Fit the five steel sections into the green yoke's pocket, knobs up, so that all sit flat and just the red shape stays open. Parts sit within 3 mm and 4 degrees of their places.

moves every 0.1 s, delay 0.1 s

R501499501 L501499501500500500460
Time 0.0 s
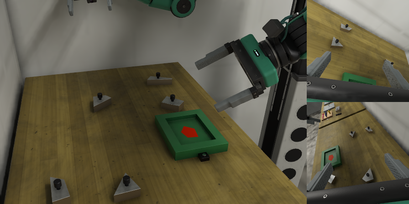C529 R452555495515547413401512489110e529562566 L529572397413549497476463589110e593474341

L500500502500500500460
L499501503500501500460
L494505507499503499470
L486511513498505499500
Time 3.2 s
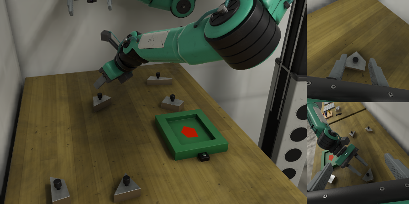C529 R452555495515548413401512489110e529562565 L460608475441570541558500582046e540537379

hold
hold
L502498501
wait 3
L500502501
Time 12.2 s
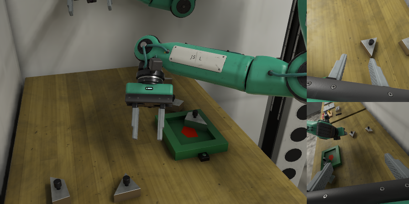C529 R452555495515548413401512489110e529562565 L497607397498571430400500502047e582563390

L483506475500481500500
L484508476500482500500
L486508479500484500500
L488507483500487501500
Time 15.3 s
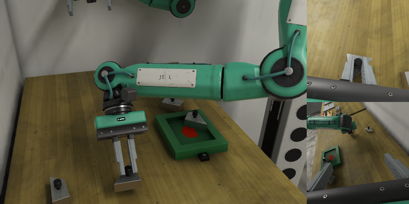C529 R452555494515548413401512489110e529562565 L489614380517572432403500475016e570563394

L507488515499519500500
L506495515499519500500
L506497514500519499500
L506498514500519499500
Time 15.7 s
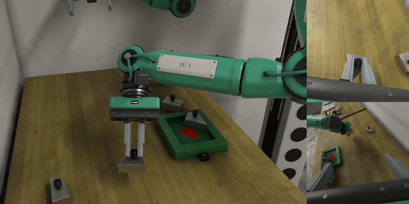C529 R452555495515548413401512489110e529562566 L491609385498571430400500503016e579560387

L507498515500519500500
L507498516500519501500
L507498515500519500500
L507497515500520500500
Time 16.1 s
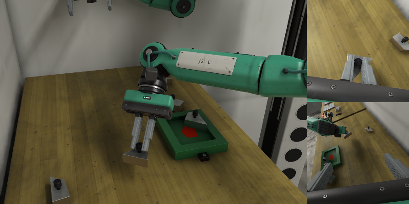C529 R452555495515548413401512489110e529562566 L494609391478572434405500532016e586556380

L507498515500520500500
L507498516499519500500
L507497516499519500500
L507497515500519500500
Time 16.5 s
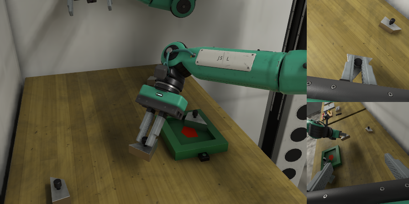C529 R452555495515548413401512489110e529562566 L497609397460572443419500558016e591550373

L507498515500519500500
L507498515500519500500
L507498516500520500500
L508498516500519500500
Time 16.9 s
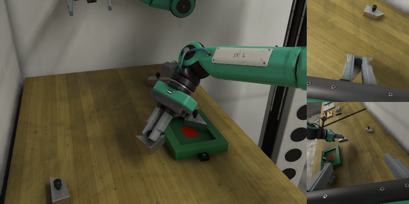C529 R452555495515548413401512489110e529562566 L499609404445572457439501579016e595543366

L508498516500519500500
L507497516500519501500
L507497515500519501500
L508498516500519500500
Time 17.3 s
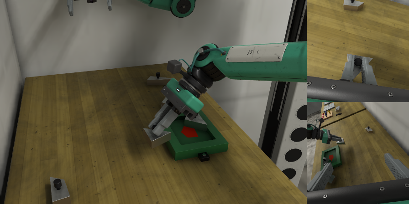C529 R452555495515548413401512489110e529562566 L502609410435572475465500594016e597535360

L508497516499520500500
L508497516499520500500
L508498515500519500500
L508498515500519501500
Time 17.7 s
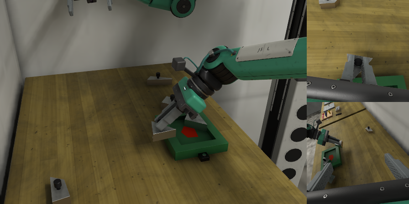C529 R452555495515548413401512489110e529562566 L505609417431572495494501600016e597528355

L508498515500519501500
L508497516500519500500
L508498516500519500500
L508498515500520500500
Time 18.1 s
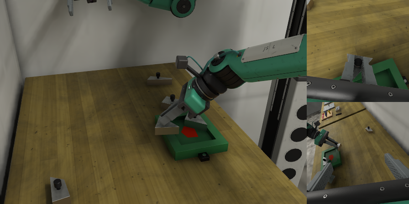C529 R452555495515548413401512489110e529562566 L508609423432572515522501597016e595522352

L509498515500520500500
L509497515500519501500
L508497516500519501500
L508497516500519500500
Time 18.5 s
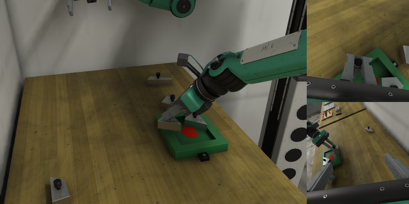C529 R452555495515548413401512489110e529562566 L511609429440572534550501587016e592517349

L509498515500519500500
L509498515500519501500
L509499515500519501500
L509499516500519500500
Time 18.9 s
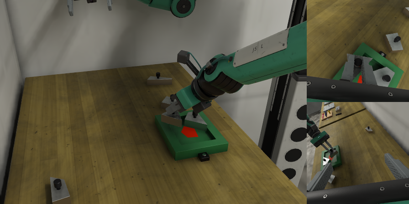C529 R452555495515548413401512489110e529562566 L514609436452572550573501568016e584512348

L508500515500518500500
L508501515500518500500
L508502514500517500500
L507501512500515500500
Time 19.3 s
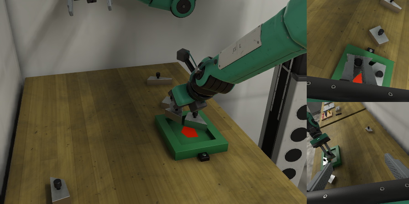C529 R452555495515548413401512489110e529562566 L518610442468572562589501545016e568506348

L506500508500510500500
L504499505500506500500
hold
hold
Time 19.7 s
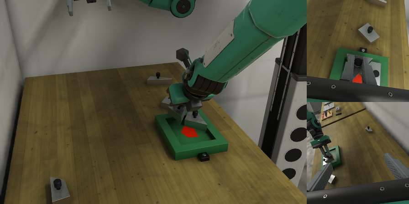C529 R452555495515548413401512489110e529562566 L520611445478572566595501530016e556502351

hold
L501499501
hold
L501499501500500501500
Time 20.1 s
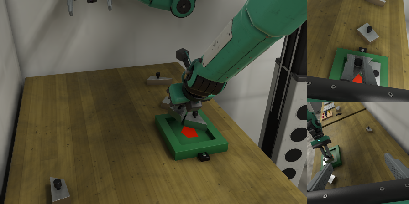C529 R452555495515548413401512489110e529562566 L520611445479572566595501530016e555502351

L502501501
L502502501
L501502501
L501502501
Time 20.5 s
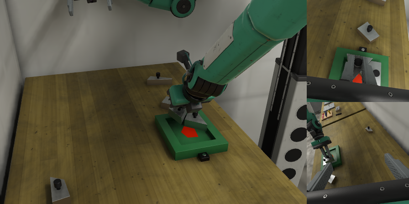C529 R452555495515548413401512489110e529562566 L520612445478572566595502530016e556503351

L501503501
L502504501
L502505501
L501506501
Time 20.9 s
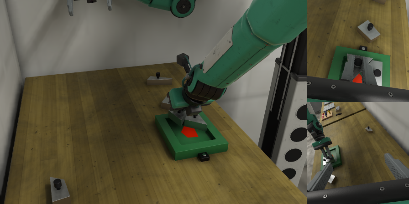C529 R452555495515548413401512489110e529562566 L520615445478572566595502530016e556505352

L502507502
L502506502
L502505502
L502503501
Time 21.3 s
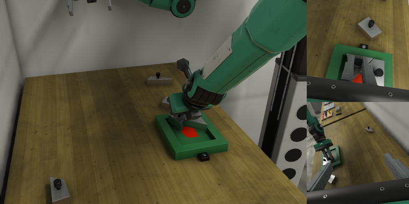C529 R452555495515548413401512489110e529562566 L520618445478572566595502530016e556508353

L502500501
hold
hold
L501501501499500500513
hold
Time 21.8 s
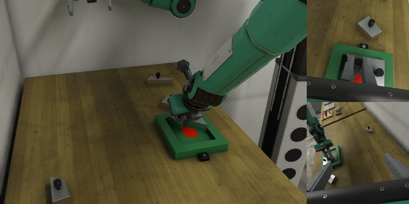C529 R452555495515548413401512489110e529562566 L520619446478572566595502530016e556509353

hold
hold
hold
hold
L500495504
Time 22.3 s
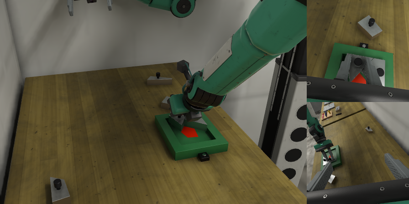C529 R452555495515548413401512489110e529562566 L520619446478572566595502530029e556509353

L500491509500499500500
L498483520500498500500
L496477531500496500500e492502504
L494479541500495500500e489512509
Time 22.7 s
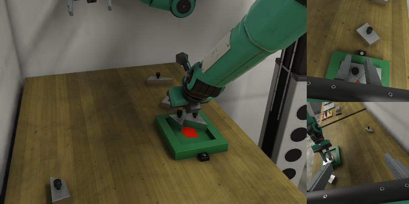C529 R452555495515548413401512489110e529562566 L519614451477572565595502532029e556509353

L492485547500494500518e488523515
L492492550500493500500e487532520
L492496551500493500500e486536525
L493499551500493500500e485537529
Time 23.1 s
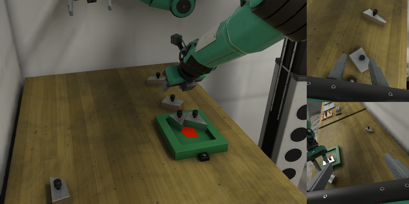C529 R452555495515548413401512489110e529562566 L516609472471572563591501541047e551518359

L493500550500493500500e484536533
L492501550500493500500e485536536
L492502551500493500500
L492504550500494501500
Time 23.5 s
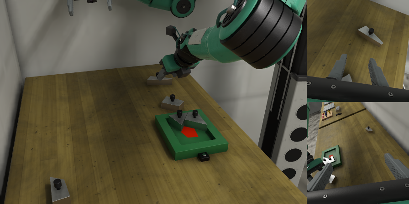C529 R452555495515548413401512489110e529562565 L512609494465572560586501550047e545534373

L493506549500494501500
L494506543500494500500
L495505535500495500500
L497503522500497500500
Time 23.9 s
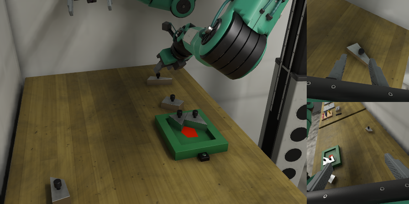C529 R452555495515547413401512489110e529562565 L508612514459572556582501558047e540547391

L499502511500498500500
hold
L501499500
hold
